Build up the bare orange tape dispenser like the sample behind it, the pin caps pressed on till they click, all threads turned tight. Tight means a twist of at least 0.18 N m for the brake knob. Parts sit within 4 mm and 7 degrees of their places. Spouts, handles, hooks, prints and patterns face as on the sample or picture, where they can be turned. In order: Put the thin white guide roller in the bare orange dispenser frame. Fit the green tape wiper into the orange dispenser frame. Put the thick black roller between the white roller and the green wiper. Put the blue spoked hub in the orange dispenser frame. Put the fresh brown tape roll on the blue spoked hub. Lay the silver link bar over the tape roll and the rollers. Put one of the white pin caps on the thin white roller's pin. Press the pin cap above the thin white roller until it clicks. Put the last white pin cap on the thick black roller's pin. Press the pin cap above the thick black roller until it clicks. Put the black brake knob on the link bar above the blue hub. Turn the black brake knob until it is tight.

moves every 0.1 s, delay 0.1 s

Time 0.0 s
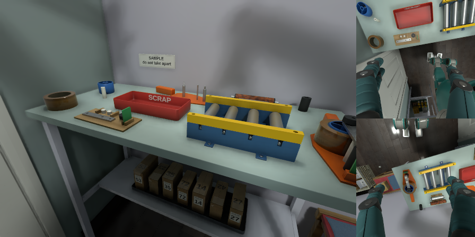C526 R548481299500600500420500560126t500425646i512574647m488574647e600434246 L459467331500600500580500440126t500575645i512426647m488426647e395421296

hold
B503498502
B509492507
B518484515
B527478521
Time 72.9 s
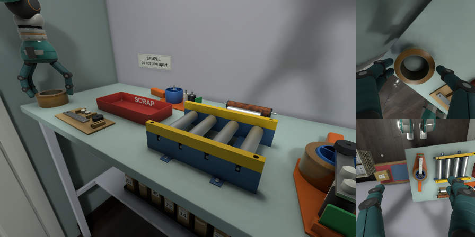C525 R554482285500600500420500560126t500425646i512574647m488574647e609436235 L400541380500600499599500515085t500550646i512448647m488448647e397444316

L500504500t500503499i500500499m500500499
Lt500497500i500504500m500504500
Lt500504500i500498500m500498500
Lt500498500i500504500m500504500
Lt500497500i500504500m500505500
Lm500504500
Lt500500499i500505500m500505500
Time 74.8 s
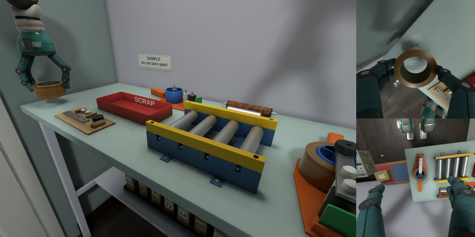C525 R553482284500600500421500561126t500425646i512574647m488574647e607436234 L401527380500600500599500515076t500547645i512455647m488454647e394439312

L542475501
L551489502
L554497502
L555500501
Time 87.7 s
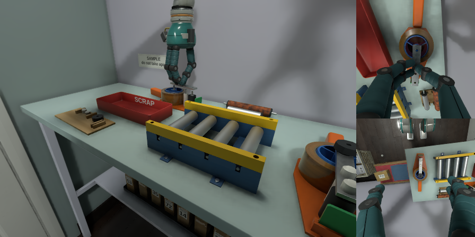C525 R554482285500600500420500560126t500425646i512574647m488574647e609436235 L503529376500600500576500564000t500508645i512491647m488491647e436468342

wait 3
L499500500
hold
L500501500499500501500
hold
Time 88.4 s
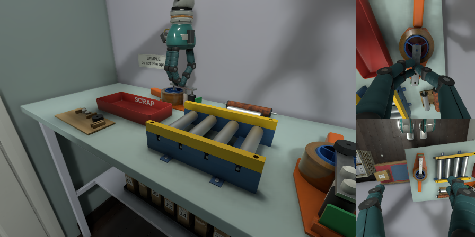C525 R554482285500600500420500560126t500425646i512574647m488574647e609436235 L503530376499600500576501564000t500508645i512491647m488491647e436468342

L500502500
L500504501
L500505501
L500504500
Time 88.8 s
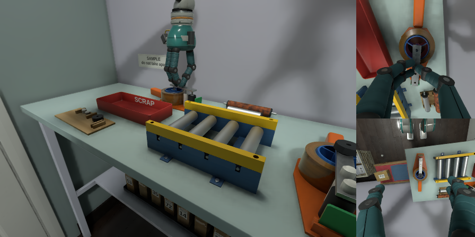C525 R554482285500600500420500560126t500425646i512574647m488574647e609436235 L503531376499600499576501564000t500508645i512491647m488491647e437469342

hold
hold
hold
L500503500
L500506500t500487493i500510495
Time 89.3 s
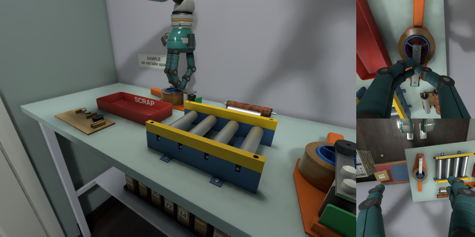C525 R554482285500600500420500560126t500425646i512574647m488574647e609436235 L503532376499600499576501564000t500508645i512491647m488491647e437469342

L500505500t500492496i500506497m500506497
Lt500502499i500499499m500499499
Lt500509501i500494500m500493500
Lt500510501i500492500m500492500
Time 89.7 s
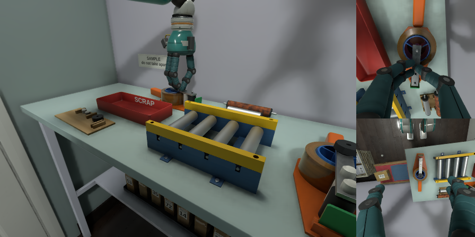C525 R554482285500600500420500560126t500425646i512574647m488574647e609436235 L503533376499600499576501564001t500509644i512490646m488491646e437470342

Li500493501
Lm500497500
Lt500501500i500499500
hold
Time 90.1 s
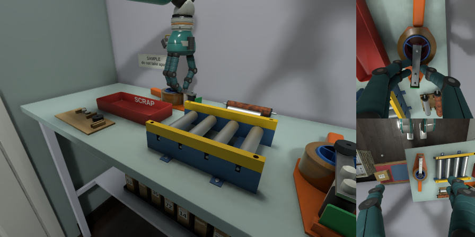C525 R554482285500600500420500560126t500425646i512574647m488574647e609436235 L503533376499600499576501564017t500518646i512483646m488483646e437470342

hold
L498490500
L495481499499499500500
L481478495
L467481490500499501500
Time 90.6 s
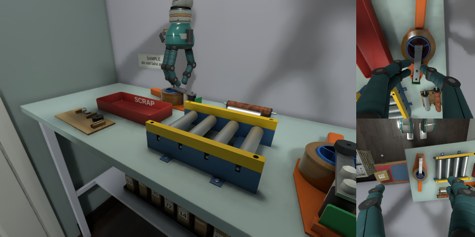C525 R553482284500600500421500561126t500425646i512574647m488574647e607436234 L499527374499600499576502565017t500518646i512483646m488483646e432467341

L456488488500499501500
L453496488499499501500
L452500488499498501500
L452500488
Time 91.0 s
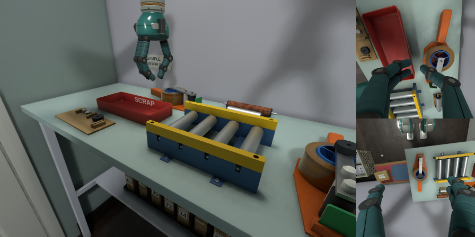C525 R554482285500600500420500560126t500425646i512574647m488574647e609436235 L479524370498600498574503567017t500518646i512483646m488483646e415458334

L452500487499499500500
L452500487499499501500
L452500487499498501500
L452500488499498501500
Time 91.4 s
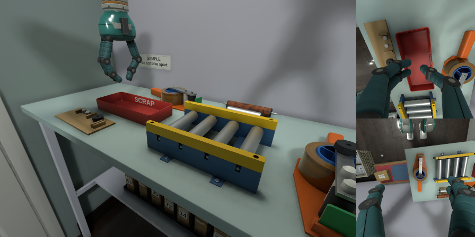C525 R554482285500600500420500560126t500425646i512574647m488574647e609436235 L458524364497600497573504569017t500518646i512483646m488483646e402446321

L452502488
L455507488499499501500
L465519491
L477530495499499500500
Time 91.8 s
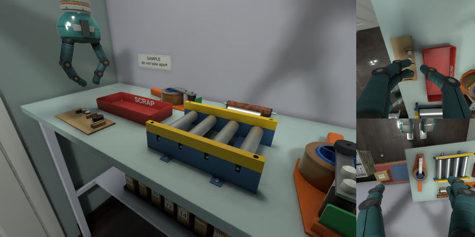C525 R554482285500600500420500560126t500425646i512574647m488574647e609436235 L439528359496600496571505570017t500518646i512483646m488483646e396436311

L488529498
L496522499
L500513500
L500506500
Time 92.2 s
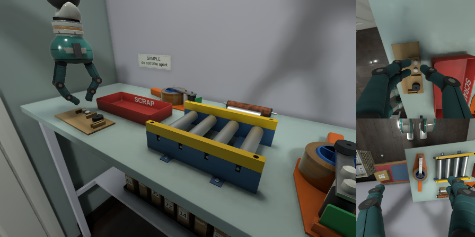C525 R553482284500600500421500561126t500425646i512574647m488574647e607436234 L435539358497600495571506570017t500518646i512483646m488483646e396439313

L500503500
hold
hold
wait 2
L497501497498500503500
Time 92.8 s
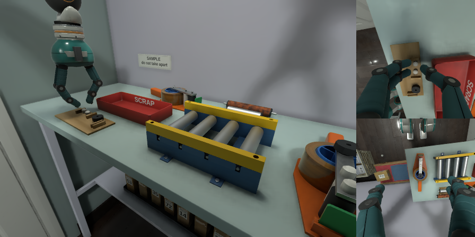C525 R554482285500600500420500560126t500425646i512574647m488574647e609436235 L436539358497600495571506570017t500518646i512483646m488483646e397438313

L495503495496500505500
L495505495496500505500
L496506497497500503500
L498505497
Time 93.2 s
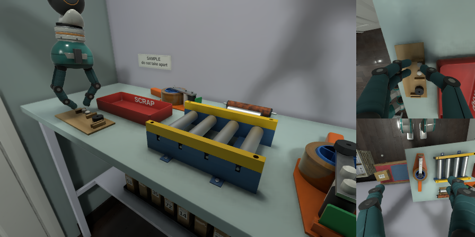C525 R554482285500600500420500560126t500425646i512574647m488574647e609436235 L434540356490599491570513570017t500518646i512483646m488483646e397441315

L498503496
L497501495
L496501494
L496501493t500501500
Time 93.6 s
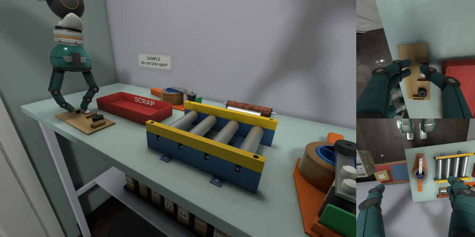C525 R554482285500600500420500560126t500425646i512574647m488574647e609436235 L432541354490599490570514570017t500518645i512483646m488483646e397439314

L496501493
L496500494e497499496
L497499495
L500496499501500499500
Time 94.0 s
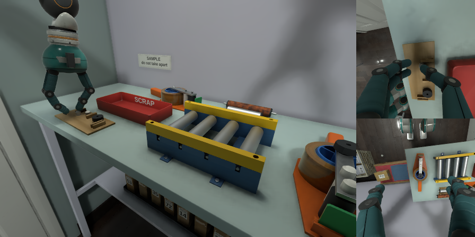C525 R554482285500600500420500560126t500425646i512574647m488574647e609436235 L431541351490599490570514570018t500518645i512483646m488483646e396438312

L503494502503500497500
L505493504504500496500
L506495504504500496500
L504497503
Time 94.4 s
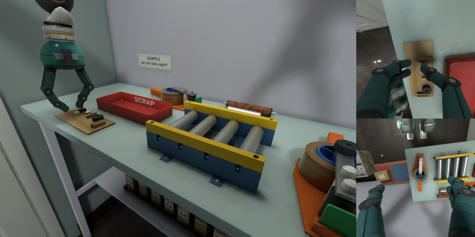C525 R554482285500600500420500560126t500425646i512574647m488574647e609436235 L432539352495600494571508570018t500518645i512483646m488483646e395436310

L501499502501500499500
hold
hold
hold
